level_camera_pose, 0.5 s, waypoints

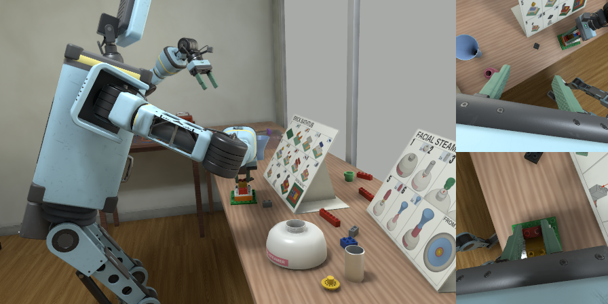R 27 418 1257, 1 86 52, 100 -1 -1, 30. L -85 74 1560, 42 86 -28, -55 0 -83, 71. Base. Camera 478, -2 24 97, 100 7 0
R507605564501586552600499499030 L479519640542586472445500417071 B500500500

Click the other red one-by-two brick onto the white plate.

R507605564501587550600500498000
